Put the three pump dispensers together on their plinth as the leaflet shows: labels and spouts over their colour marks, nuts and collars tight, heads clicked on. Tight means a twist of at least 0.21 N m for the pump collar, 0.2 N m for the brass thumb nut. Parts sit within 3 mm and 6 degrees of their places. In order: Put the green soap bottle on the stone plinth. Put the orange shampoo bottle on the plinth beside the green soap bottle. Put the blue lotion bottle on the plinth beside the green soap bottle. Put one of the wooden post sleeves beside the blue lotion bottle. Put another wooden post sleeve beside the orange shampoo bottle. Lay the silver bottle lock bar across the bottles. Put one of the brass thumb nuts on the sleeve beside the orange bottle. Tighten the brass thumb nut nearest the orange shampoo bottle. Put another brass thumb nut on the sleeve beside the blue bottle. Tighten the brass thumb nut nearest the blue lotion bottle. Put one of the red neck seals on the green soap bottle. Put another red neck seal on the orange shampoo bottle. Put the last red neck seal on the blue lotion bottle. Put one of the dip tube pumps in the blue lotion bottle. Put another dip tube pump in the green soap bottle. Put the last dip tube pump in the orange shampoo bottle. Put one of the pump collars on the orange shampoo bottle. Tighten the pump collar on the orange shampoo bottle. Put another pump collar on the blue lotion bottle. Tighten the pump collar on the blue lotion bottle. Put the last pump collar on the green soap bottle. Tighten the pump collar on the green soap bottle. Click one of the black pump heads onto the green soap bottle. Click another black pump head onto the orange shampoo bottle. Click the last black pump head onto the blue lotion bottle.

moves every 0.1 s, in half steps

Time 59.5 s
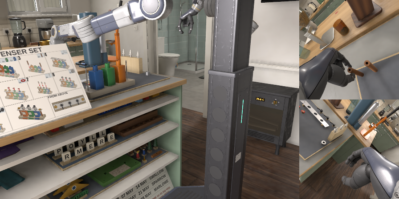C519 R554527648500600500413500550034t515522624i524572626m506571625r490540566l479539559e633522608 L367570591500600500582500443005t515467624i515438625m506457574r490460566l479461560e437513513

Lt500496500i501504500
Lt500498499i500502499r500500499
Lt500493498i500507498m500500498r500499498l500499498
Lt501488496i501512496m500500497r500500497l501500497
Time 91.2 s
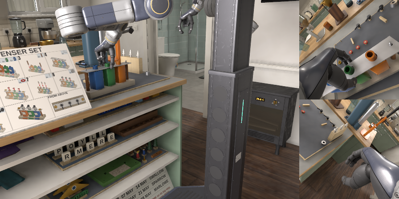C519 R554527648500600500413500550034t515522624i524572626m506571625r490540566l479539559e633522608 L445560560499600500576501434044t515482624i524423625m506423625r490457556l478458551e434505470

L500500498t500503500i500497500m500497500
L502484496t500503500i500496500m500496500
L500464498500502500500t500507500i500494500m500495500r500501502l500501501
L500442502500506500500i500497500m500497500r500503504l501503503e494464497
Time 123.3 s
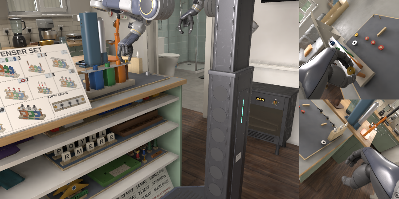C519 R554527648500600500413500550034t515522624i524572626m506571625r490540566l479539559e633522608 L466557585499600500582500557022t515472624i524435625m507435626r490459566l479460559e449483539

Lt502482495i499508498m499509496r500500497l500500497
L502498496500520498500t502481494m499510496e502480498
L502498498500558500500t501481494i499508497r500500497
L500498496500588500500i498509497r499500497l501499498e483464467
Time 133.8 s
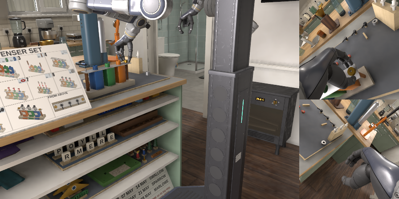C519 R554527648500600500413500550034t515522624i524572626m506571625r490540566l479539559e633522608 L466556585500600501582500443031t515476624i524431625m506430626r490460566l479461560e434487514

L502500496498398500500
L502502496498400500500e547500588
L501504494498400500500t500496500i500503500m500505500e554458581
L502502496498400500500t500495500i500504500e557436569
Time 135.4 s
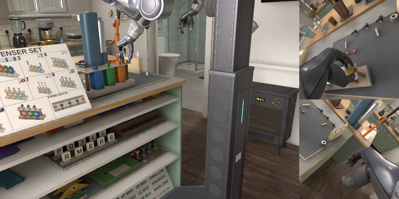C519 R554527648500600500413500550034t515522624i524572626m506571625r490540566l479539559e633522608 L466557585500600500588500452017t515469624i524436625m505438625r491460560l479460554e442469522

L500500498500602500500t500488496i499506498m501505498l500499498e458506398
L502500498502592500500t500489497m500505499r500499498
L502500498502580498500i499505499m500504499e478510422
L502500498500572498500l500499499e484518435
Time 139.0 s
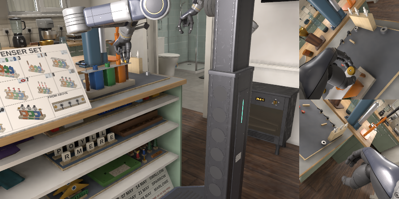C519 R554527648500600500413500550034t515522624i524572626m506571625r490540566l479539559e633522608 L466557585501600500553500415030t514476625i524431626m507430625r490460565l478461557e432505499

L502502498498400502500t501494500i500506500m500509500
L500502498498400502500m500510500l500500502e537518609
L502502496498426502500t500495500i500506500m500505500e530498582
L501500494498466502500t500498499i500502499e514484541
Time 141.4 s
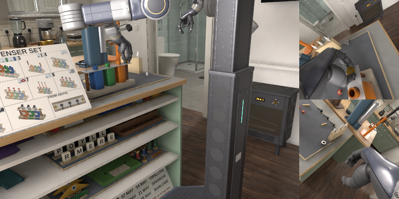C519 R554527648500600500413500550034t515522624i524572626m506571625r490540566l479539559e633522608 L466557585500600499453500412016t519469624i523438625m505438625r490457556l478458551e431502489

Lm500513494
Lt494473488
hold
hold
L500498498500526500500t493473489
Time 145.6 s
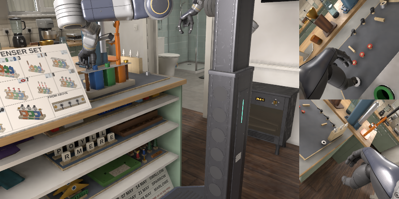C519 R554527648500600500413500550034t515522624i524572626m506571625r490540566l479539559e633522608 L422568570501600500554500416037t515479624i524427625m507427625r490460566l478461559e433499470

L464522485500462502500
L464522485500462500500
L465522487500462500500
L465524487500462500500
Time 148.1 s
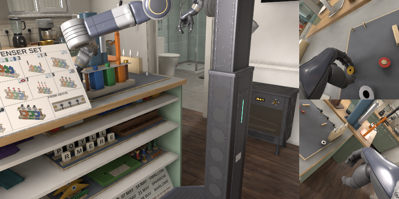C519 R554527648500600500413500550034t515522624i524572626m506571625r490540566l479539559e633522608 L401587562500600500597500474022t515471624i524434625m506435625r490460565l479461559e434516479

Lt500504501i500503501m500499501
Li500505500
Li500506500
Lt500501500i500506500
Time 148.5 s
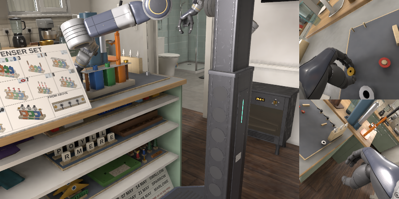C519 R554527648500600500413500550034t515522624i524572626m506571625r490540566l479539559e633522608 L401587562500600500597500474024t515475624i524439626m506434626r490460566l479461560e434516479

Li500506500
Lt500495499i500502499m500503499
Lt501490498i499503498m500505498r500500498l500499498
Lt501491498i499502498r500500497l501500497
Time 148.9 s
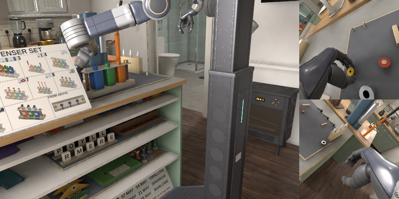C519 R554527648500600500413500550034t515522624i524572626m506571625r490540566l479539559e633522608 L401587562500600500597500474021t515473624i524440626m506436625r490460566l479461559e434516479

Lt501493499i499504499
Li499506498r500500497l501500498
Lt501493499i499507498m500503500r500500497l500500498
Lt501491498m500503499l500500498
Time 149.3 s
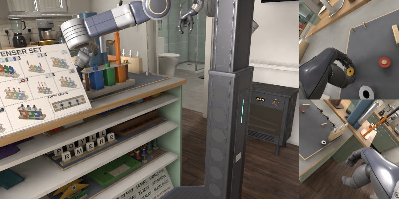C519 R554527648500600500413500550034t515522624i524572626m506571625r490540566l479539559e633522608 L401588562500600500597500474019t515472624i524440625m506437625r490460561l479461556e434516479

Lr500500497l500500498
Lt502490498i499507498m500504499l500499498
Lr500499497l500499498
hold
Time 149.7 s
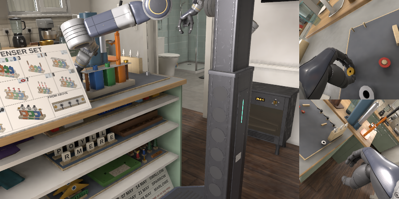C519 R554527648500600500413500550034t515522624i524572626m506571625r490540566l479539559e633522608 L401587562500600500597500474018t515472624i524441625m507438625r490459558l479460553e434516479

L502496498l500499498
Lr499499498
hold
hold
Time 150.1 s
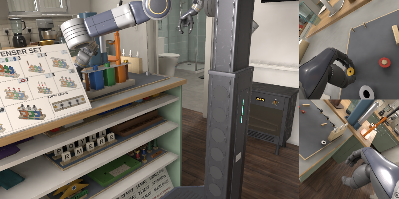C519 R554527648500600500413500550034t515522624i524572626m506571625r490540566l479539559e633522608 L401587562500600500597500474018t515472624i524441625m507438625r490458556l478459551e434516479

L500486500t502489497r500498499l500499499
L502468498500498500500
L513444487500494500500
L522426474500486500500e494464480
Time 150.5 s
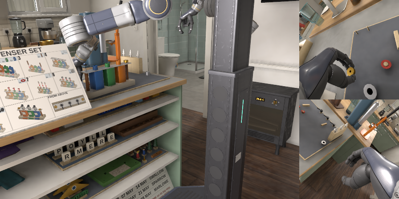C519 R554527648500600500413500550034t515522624i524572626m506571625r490540566l479539559e633522608 L402579561500600500597500478018t515472624i524441626m507438625r490457556l478458551e434513477

L532420461498480498500e494458480
L540422452498474498500t502488497i498508498m499505498
L545426447498472500500t502486496i498508497
L547428445498470500500i498509497
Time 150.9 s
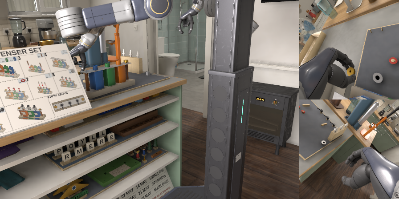C519 R554527648500600500413500550034t515522624i524572626m506571625r490540566l479539559e633522608 L410564552500600499600500494018t515472624i524441626m506438625r490457556l478458551e433506472

L551434443496468498500e499472486
L551440441496466498500e499474488
L549454443496468500500e499474492
L543472450496472500500e497460494
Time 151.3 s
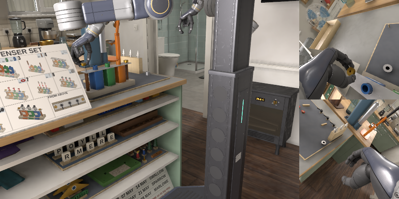C519 R554527648500600500413500550034t515522624i524572626m506571625r490540566l479539559e633522608 L421551539500600498598501520017t515472624i524441626m506438625r490457556l478458551e434500468

L527496467498482500500e498464498
L512514483e500482500
L505514493498498498500t501488497i498508497
Lt501490498i499507498m500504498
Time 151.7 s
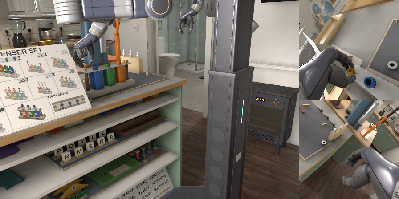C519 R554527648500600500413500550034t515522624i524572626m506571625r490540566l479539559e633522608 L424552535500600497597501526017t515472624i524441626m506438625r490457556l478458551e434496468

hold
hold
L500500498502500502500i498506498m500503499e500490498
L498500498502498502500e498482500
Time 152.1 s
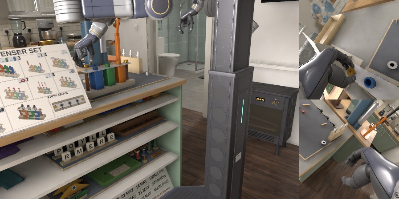C519 R554527648500600500413500550034t515522624i524572626m506571625r490540566l479539559e633522608 L424553535500600497597501526018t515472624i524441626m506438624r490457556l478458551e433495468

L500502498502494502500e497488506
L500504498502490502500e497488512
L500506498500486500500e496488518
L502506498500482500500e494488521
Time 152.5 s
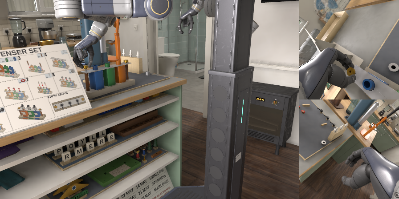C519 R554527648500600500413500550034t515522624i524572626m506571625r490540566l479539559e633522608 L423554535500600498594501534018t515472624i523441626m506438625r490457556l478458551e433492470

L502506498500482500500e494488519
L500506498500482500500e496490520
L500508498500482500500e496492522
L502504498500484500500e496492518
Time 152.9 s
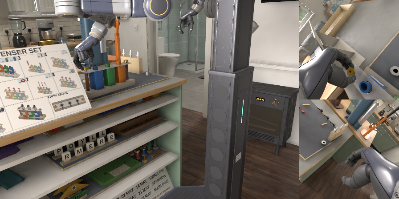C519 R554527648500600500413500550034t515522624i524572626m506571625r490540566l479539559e633522609 L423555536500600498588501547018t515472624i523441626m506438625r490457556l478458551e432490474

L500502498500484500500e498488516
L502506498500488500500
L502502498500492500500e499496512
Lt501488497i499507498m500504498
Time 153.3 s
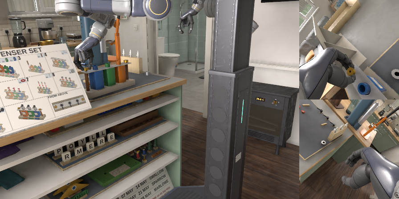C519 R554527648500600500413500550034t515522624i524572626m506571625r490540566l479539559e633522609 L423556536500600497584501554018t514472624i523441626m506438625r490457556l478458551e431488477

Lt501490497i499506498
hold
L502500498500508500500t502489498
L500500500500542500500i499507498
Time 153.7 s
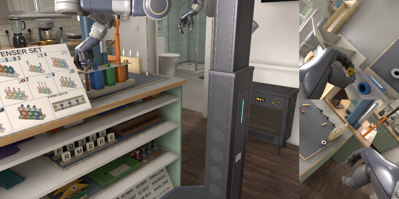C519 R554527648500600500413500550034t515522624i524572626m506571625r490540566l479539559e633522608 L423556536500600497587501548018t515472624i524441626m506438624r490457556l478458551e432488477

L500500500500578500500e518472436
L502500500502594500500t502488497
L504500500502598500500t502486496m500505498e541470402
L504500500500598500500t502484495i498508497
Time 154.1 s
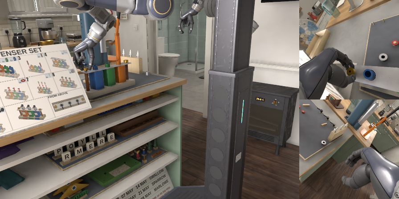C519 R554527647500600500413500550034t515522624i524572626m506571625r490540566l479539559e633522608 L424556536499600498599501490017t515472624i524441626m506438624r490457556l478458551e438481460

L504502502500596500500i498509497m500506498e552470417
L504502502502588500500
L504500500502576498500e541480450
L504500500502568498500e531490465
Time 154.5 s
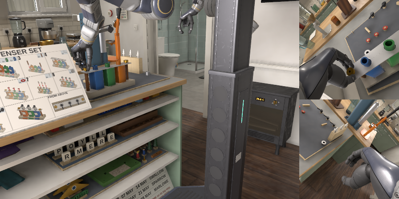C519 R554527647500600500413500550034t515522624i524572626m506571625r490540566l479539559e633522608 L424556536498600499568500427017t515471624i523441626m506438624r490457556l478458551e448475445

L504502500502562500500e522502474
L504500500502556500500e512506483
L504500500500554500500e505524487
L504502500500556500500e502576480
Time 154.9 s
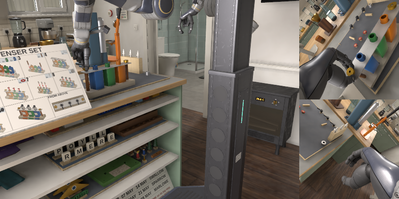C519 R554527647500600500413500550034t515522624i524572626m506571625r490540566l479539559e633522608 L424556536497600500532500405017t515472624i523442626m506439624r490457556l478458551e451477441

L504500500500564500500t502486496i499508497e502626478
L504500500502568498500t502484496e497630494
L506500499502552498500
L506500499500524500500
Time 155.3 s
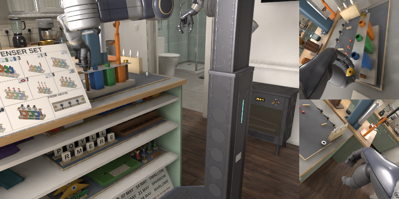C519 R554527647500600500413500550034t515522624i524572626m506571625r490540566l479539559e633522609 L424556536498600502493502400017t515472624i524442625m506439624r490457556l478458551e451499438

hold
hold
Li499507498
Lt501492498i499503499m500502499
Lt500501500i500499500m500499500
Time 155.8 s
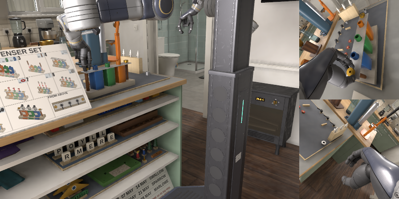C519 R554527647500600500413500550034t515522624i524572626m506571625r490540566l479539559e633522608 L424556536498600502492502400018t515473624i524442626m507439624r490457556l478458551e451499438

Lt500502500i500498500m500498500
L504500500498496500500t500503500i500497500m500497500
L502500500500470498500t501503500i500496500m500496500
L500498498500442498500t501505500i500490500m500494500r500502502l500501502e511450485
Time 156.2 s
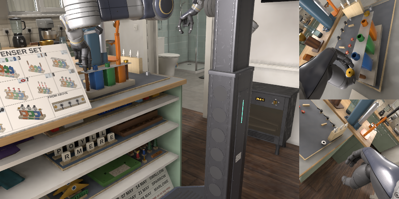C519 R554527648500600500413500550034t515522624i524572626m506571625r490540566l479539559e633522608 L425556536499600501507501400025t515477624i524438626m507435624r490457556l478458551e451498438

L500496496500432500500t501503500m500495501r500501504l500501503
L502496496502436500500t500499500r500502507l501502506e501424506
L502498498502442500500l501501503
L502498500500444498500m500499500r500501503
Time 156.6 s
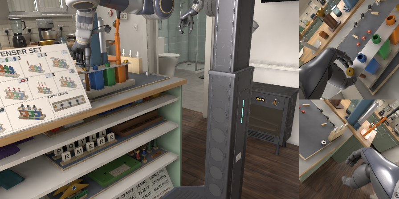C519 R554527648500600500413500550034t515522624i524572626m506571625r490540566l479539559e633521608 L425556536499600500551501414032t515477624i524430626m507431625r490459562l478460556e452484438

L500498500500436498500r500500502l500500502
L498496498502428500500r500500502
L498496498502418500500e462538542
L500498498500410500500r500500502l500500502
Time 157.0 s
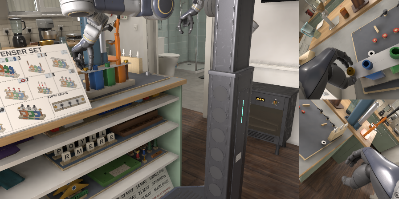C519 R554527647500600500413500550034t515522624i524572626m506571625r490540566l479539559e633522608 L424556536500600501589501454031t515476624i524430626m507430625r490459564l478460558e447489443

L500498498500406500500e440526590
L500498500500404500500
L500500498498404498500r500501501l501501501e450528607
L502504496498404498500e460508608
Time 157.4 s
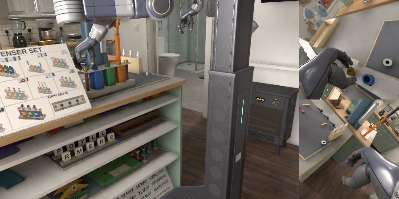C519 R554527648500600500413500550034t515522624i524572626m506571625r490540566l479539559e633522608 L424556536500600502597500524031t515476624i524430626m507430625r490460566l479461559e435495462

Re500496500 L502504496498404498500t500495500i500506500m500505500e470462605
L502502496498404498500e479430598
L502500498498426498500t500495500i500506500e491436575
L502498498498464498500t500498500i500501500e500460540
